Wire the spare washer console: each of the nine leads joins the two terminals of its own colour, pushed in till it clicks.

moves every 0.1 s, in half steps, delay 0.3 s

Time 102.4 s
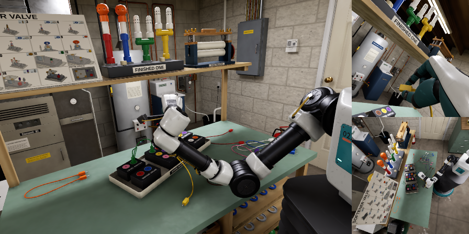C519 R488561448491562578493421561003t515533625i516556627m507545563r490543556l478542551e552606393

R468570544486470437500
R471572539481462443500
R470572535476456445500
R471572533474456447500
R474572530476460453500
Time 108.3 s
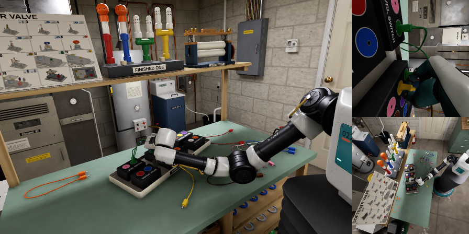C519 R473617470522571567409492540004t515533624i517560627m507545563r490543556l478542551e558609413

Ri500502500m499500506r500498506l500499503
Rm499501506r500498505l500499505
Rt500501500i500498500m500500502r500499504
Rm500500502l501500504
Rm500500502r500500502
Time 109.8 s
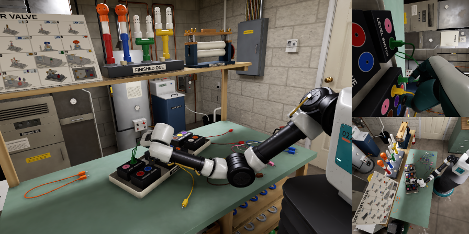C519 R471607457520572566408491538016t515525624i515569625m506544574r490540566l479539560e554607405

R526524418459472547500
R521522430456474550500
R517516437453476549500
R520508439451478548500
R520502445452482541500
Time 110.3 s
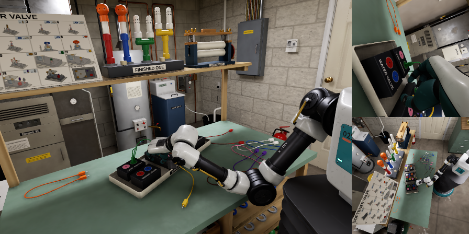C519 R477610431480588544407469520016t515525624i515569625m506544574r490540566l479539560e575622397

R520498453458484533500
R515496468471488522500
R507496483487494511500
hold
hold
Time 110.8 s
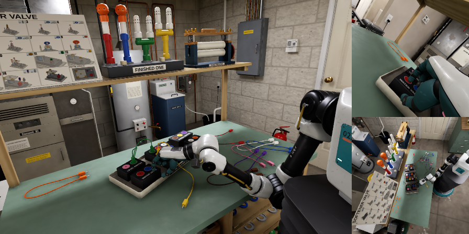C519 R480612417446584505419446522016t515525624i515569625m506544574r490540566l479539560e593628402

hold
hold
hold
B496502500
B486508501
B472516502
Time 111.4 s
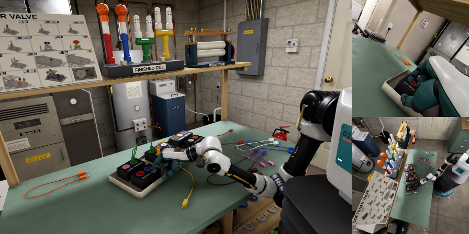C519 R480612415444583501420445523016t515525624i515569625m506544574r490540566l479539560e594628402

B463521502
B461522501
B469517501
B482510501
hold
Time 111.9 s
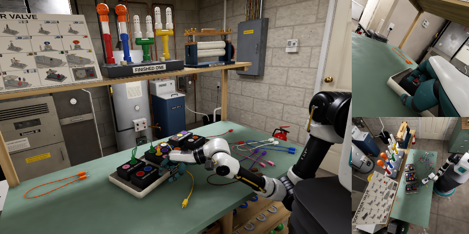C519 R492612408443582501420445522016t515525624i515569625m506544574r490540566l479539560e608628394

hold
hold
hold
hold
hold
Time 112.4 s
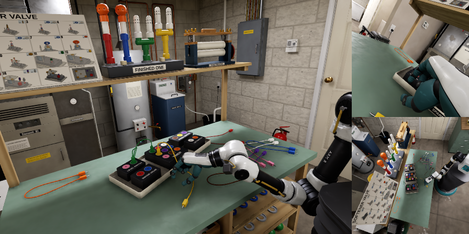C519 R498612405444583501420445522016t515525624i515569625m506544574r490540566l479539560e612628393

hold
hold
hold
hold
R509498501487502494500
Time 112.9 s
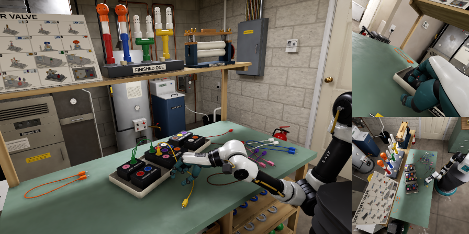C519 R498612405443582501420445522016t515525624i515569625m506544574r490540566l479539560e612628392

R519500507470506486500
R527504512455508477500
R532508515445510472500
R537510516440512469500
R537512516440512469500
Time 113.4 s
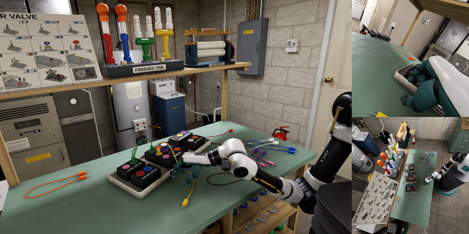C519 R499612405447585494418450528016t515525624i515569625m506544574r490540566l479539560e612628396

R530522509450510474500
R522532503460508481500
R510540497475504489500
R502536493
R498522492497500499500
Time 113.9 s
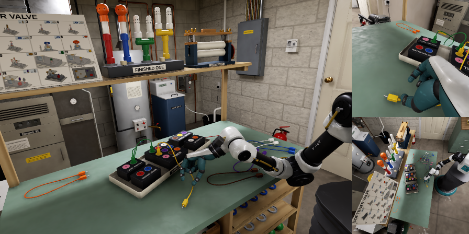C519 R508616408465584458414490550016t515525624i515569625m506544574r490540566l479539560e616620422

hold
R499498498
hold
hold
R492506494491490505500
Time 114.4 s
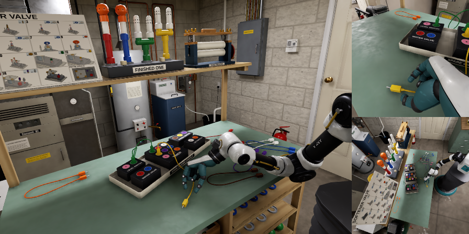C519 R509624407469580449415500553016t515525624i515569625m506544574r490540566l479539560e619620424

R482514491482484510500
R478522490480482511500
R481522485486486509500
R486524482
R489524478497498503500
R492520482
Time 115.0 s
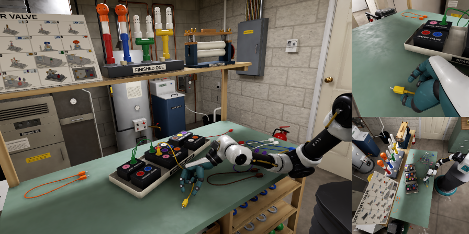C519 R506626406470574440411500545016t515525624i515569625m506544574r490540566l479539560e620617428

R495516485
R499508490
R501502496
hold
hold
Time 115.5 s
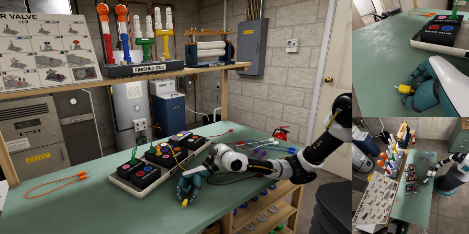C519 R503632401470571436409500542016t515525624i515569625m506544574r490540566l479539560e619621422

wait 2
R502500499i500499500
hold
Rt499500500
Ri500499500
Rt498500500
hold
Rt499505500i500495500
hold
Ri500494500
Rt499505500i500494500
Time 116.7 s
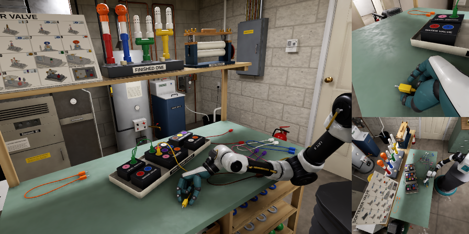C519 R503633401470571436409500542016t516525624i515569626m506544574r490540566l479539560e619621421

Ri500494500
Rt499504500i500493500
Rt499505500i501493500
Rt499505500i501492500
Rt499505498i501493497r500500499
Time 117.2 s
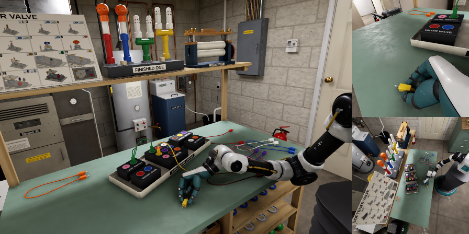C519 R503633401470571436409500542005t516532625i516560626m506544574r490540566l479539560e619621421

Rt500511496i502488495m500500497r500500497l500500498
Rt501515494i503484493
Ri502486495m500500497r500500497l501500497
Rt500515495i502486495m500500497r500500497
Rm500500497r500500497l501500498
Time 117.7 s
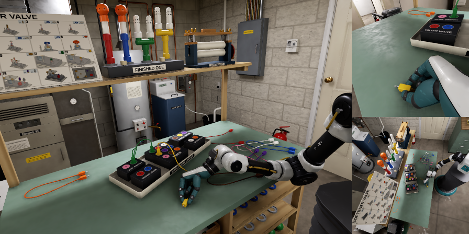C519 R504633401470571436409500542002t516533625i516557626m506544573r490540564l479540559e619621421

Rm500500497r500500497l500500498
hold
Rm500500497r500501497l500500498
R499496498
R500482500m500500497r500501498l500501498
R499464504502500499500
R499440521510498497500t501510497i502490496m500500497r500501498l500501498
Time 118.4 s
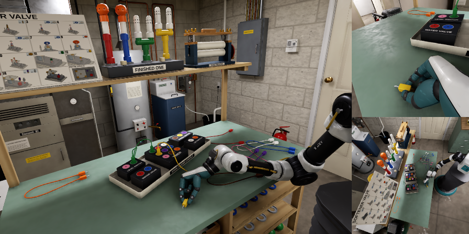C519 R504633401470571436409500542002t516533624i516557626m506544567r490541559l479540554e619621421

R499428542519496494500t500507498i501494498m500501498l500501499
R496422573529496493500i501493498m500501499r499501500
R497424595537494490500i501493498m500500501
R496426611542494488500t501507498l500500501
R495430615544494486500r500500501
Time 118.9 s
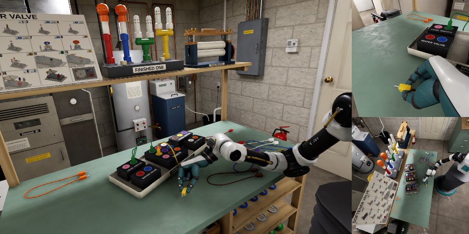C519 R503620410473578444409498541003t516533624i516558626m507545563r490542556l478541552e614613432

R496436617546494485500m500500501
R496440617546494487500
R496448619548492487500i501492497
R496452623548492487500l501500500
R496460625548494487500t501509498i502491497m500500499r500501499
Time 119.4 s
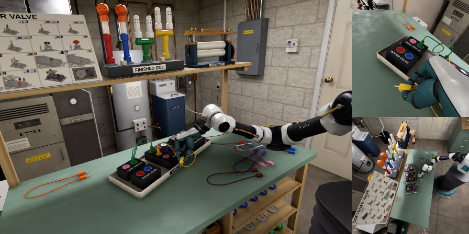C519 R502605440485596475406495534003t516533624i516558626m507544565r490542558l478541552e606595448

R496464623550494486500t501511497i502489496l500500499
R496472625552494485500t501512497i502488496
R496478625552492485500t501513496i502486495m500500499r500500499
R498488629552492485500t501514495i502485494
R497494627550492486500
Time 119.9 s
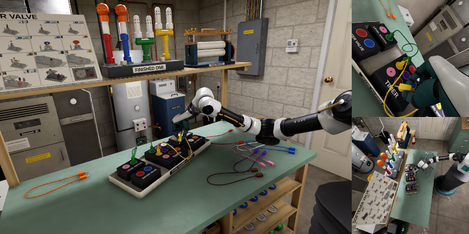C519 R502597469497599511404494527003t516533624i516557626m507545564r490543557l478541552e597590448

R496500630553494487500
R495508628553494487500i502486495r500501499l501501499
R497520614549494488500
R499532595539494490500
R501546567527496493500
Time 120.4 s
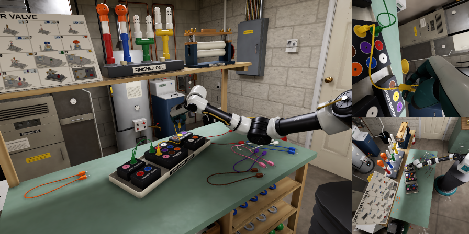C519 R501595507507584554402497518002t516533624i516557625m507545563r490543556l478542551e586586444

R500556538516496497500
R501552516
R502544508t500510497i502489496m500501499
R503524501t500506499i501493498
Rm500500501r500499501l500499501
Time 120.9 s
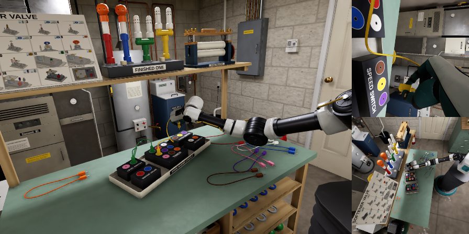C519 R500605523510571570401500515002t516534624i516557626m507545563r490543556l478542551e583585442

hold
Ri501492498m500499502r500499502l500499502
hold
hold
hold
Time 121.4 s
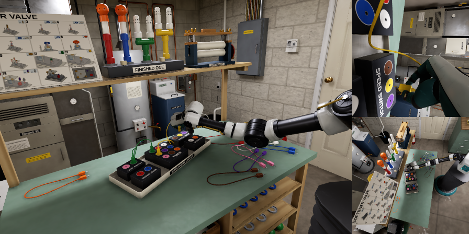C519 R500610524510571570401499514003t515533625i516557626m507545564r490542557l478541551e583587441

R504494494t500508498i501491497
R504492494
hold
hold
hold
R504504499501502508500
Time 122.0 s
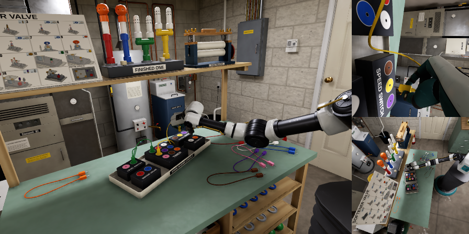C519 R501610523509571570401499514003t515532625i516557626m507544565r490542558l478541553e584587441

R504512499500502515500
R506516498502500512500
R503512497
R503508497501500502500
R503508495
R503506497
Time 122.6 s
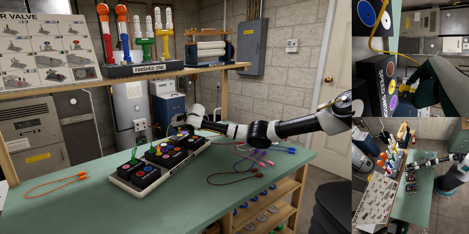C519 R501612523505571570401492515003t515532625i516557626m507544565r490542558l478541553e587590442

R503504497
R504502499t502509498
Rt502511497i502489496r500500499l501500499
Rt502512497i502488496m500500499r500501499
Rt502513496i502487495l500501499
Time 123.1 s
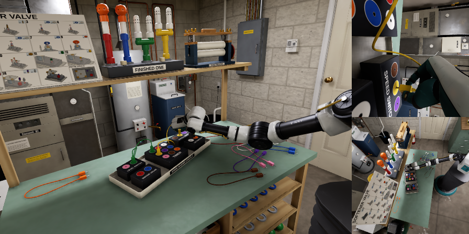C519 R500614523505571571401492515003t514533625i516557626m507544565r490542558l478541553e587590442

Rt502515496i502485495m500501498r499501499
Rt504524491i505477490m500501500
Rt505534484i507467482
R505502496t506535483i508465480
R505506496m500500499
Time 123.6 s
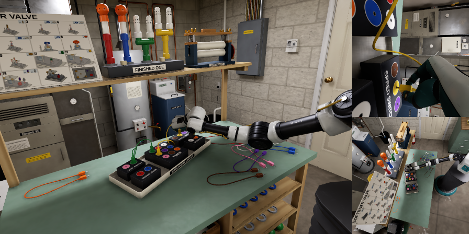C519 R500614523505571571401492515002t514533624i516557626m507545563r490543557l478542551e587590442

R506510498
R506512498t506535483
R508514498
R508518498
R508520499
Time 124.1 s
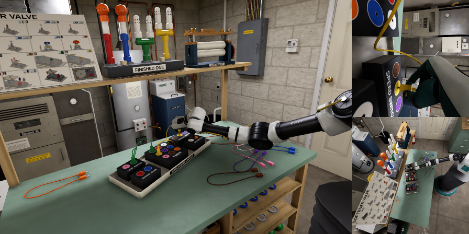C519 R500615523504571571401491515001t513535624i516557626m507545563r489543556l478542551e587591441

R510522499
R510520499
R510524499
R510526499
hold
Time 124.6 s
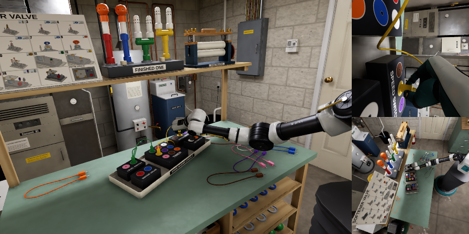C519 R501617523504570571401491514001t512535624i516557626m507545563r489543556l478542551e588591441

hold
hold
R506514500
R504504499
R504496499
R504490499
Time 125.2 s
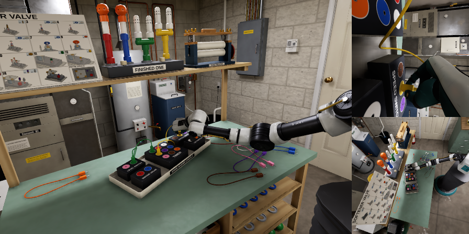C519 R501618523503570571402490514000t511536623i516558626m507545563r489543556l478542551e588592441

R504490499
R503490497
hold
hold
Rt506530486i507467483m500499501
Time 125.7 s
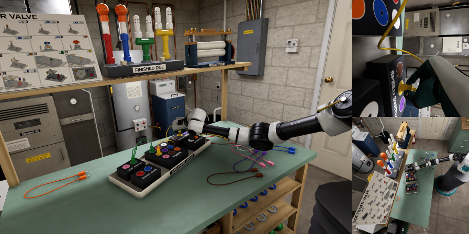C519 R501617523505571570401492515001t512536624i516557626m507545563r489543556l478542551e588591441

Rt504515494i503483492m500499504r501498503l500500501
Rt503497499i500503498m499499508r501496505l501498504
Rt502490500i499511499m499499509r500499505l501498505
Rt502489501i499512500r500499503
Rm500499503r500500502
R503498497t500497500i500503500m500500502r500500502l500500502
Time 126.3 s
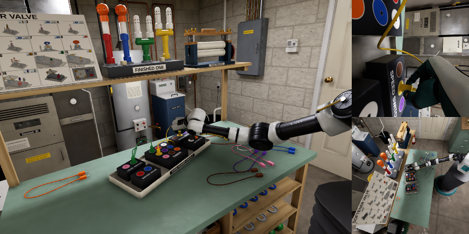C519 R501617523505571570401492515003t514533623i516559625m506544569r490540560l478541554e588591442

Rt500501500i500499500m500500501r500500502
Rt500501500r500500502l500500502
Rr500500502
Rr500500502
Rl501499501
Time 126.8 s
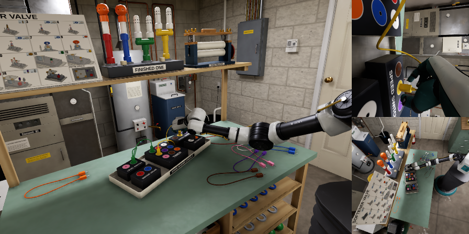C519 R501616523505571570401492515017t515524624i515569625m506543574r490540564l478540558e588591441

R502490493
R503480482
R502466466500498500500
R502452447499496498500
R501450426498490494500
R506462408496478487500
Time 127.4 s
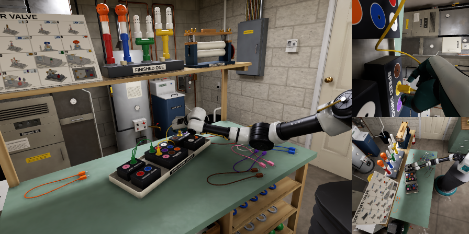C519 R501615521505571570401492515016t515525624i515569625m506543574r490540566l479539560e588592442

R509482392493460477500
R512500382490444470500
R516510379491434467500
R516514381492430469500
R514512388493428471500
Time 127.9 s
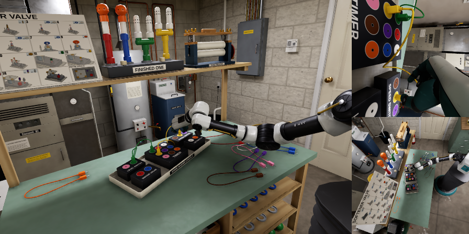C519 R501607501499573569400503496016t515525624i515569625m506543574r490540566l479539560e596594445

R514512395493426473500
R514510399496426476500
R513510403498424480500
R511508417497432484500
R510506432498442486500
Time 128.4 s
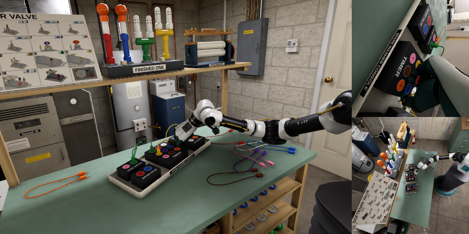C519 R504611471477578558428526436016t515525624i515569625m506543574r490540566l479539560e605591451

R506502454498460492500
R503500476499480496500
hold
hold
hold
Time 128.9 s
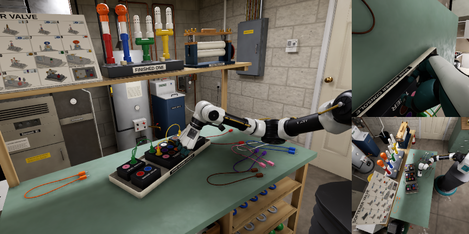C519 R505613456463582545462531413016t515525624i515569625m506543574r490540566l479539560e604591450

hold
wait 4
B499499499
B497496498
R502496499 B493492495
B489488493
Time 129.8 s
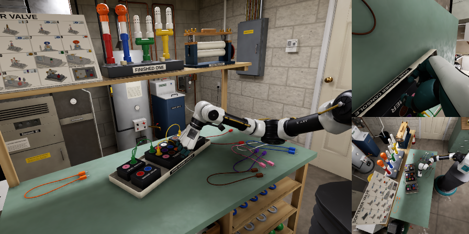C519 R505614456463582544463531412016t515525624i515569625m506543574r490540566l479539560e604591450

B486484490
B483480488
B480476485
B476473483
B474471482
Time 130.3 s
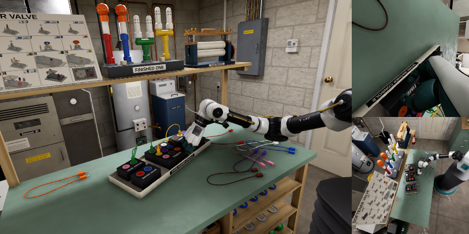C519 R513614465465582545461531413016t515525624i515569625m506543574r490540566l479539560e610591456

B472468481
R503496497 B471467480
B470465478
B469465478
B469464478
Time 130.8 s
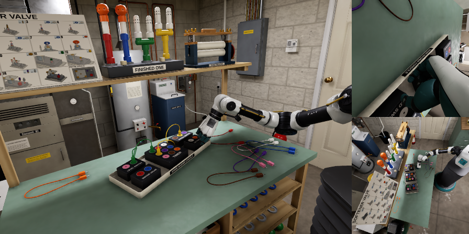C519 R534614488467582547455531416016t515525624i515569625m506543574r490540566l479539560e629591472

B469465478
B470466479
B471467480
B473469481
B474471482
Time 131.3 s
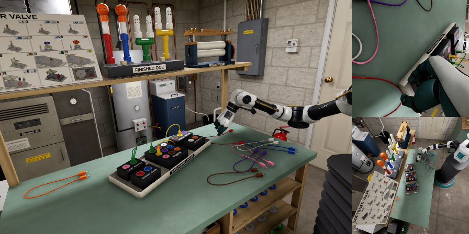C519 R565614517472582550448531420016t515525624i515569625m506543574r490540566l479539560e660591494

B477474484
B480477486
B484481488
B487485490
B490489493
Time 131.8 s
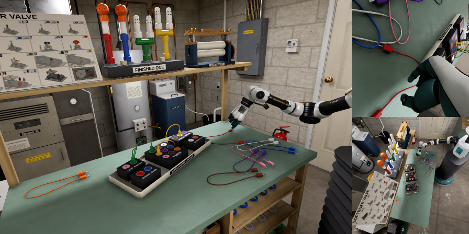C519 R589614536475582552443531424016t515525624i515569625m506543574r490540566l479539560e682591507

B494493496
hold
hold
hold
R496496479493486500500
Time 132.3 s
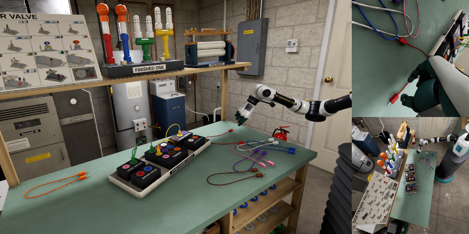C519 R598613542476582552441531425016t515525624i515569625m506543574r490540566l479539560e690591511

R495494458486472500500
R489492435477456501500
R484492420472448501500
R480492413468442502500
R479496416469444501500
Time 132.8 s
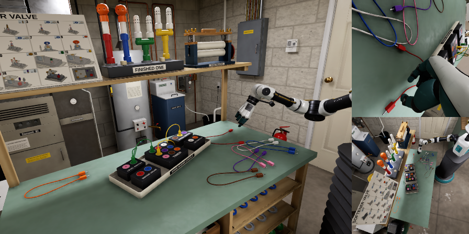C519 R596613537470585544451526417016t515525624i515569625m506543574r490540566l479539560e690590511

R481510429474452500500
R484524446481464500500
R489534469488480500500
R493534485496492500500
R498522497
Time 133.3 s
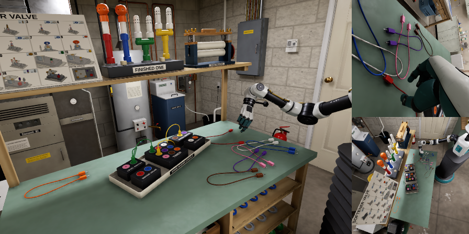C519 R590615516458591506492504400016t515525624i515569625m506543574r490540566l479539560e678593507

R501508497
hold
hold
hold
hold
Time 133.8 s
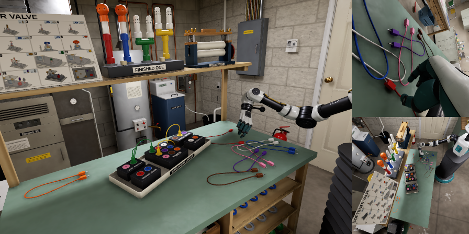C519 R589621514458591501499500400016t515525624i515569625m506543574r490540566l479539560e674596503

hold
R502496499
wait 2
R509512496
R514530496500502500500
R514542496500504500500
R508542497500504500500
R502534496
R498526497
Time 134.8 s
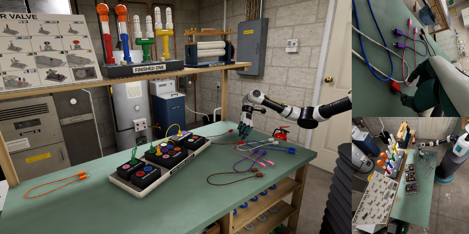C519 R590625514458591501498500400016t515525624i515569625m506543574r490540566l479539560e676597503

R498510497
hold
hold
Rt500504500i500495500
hold
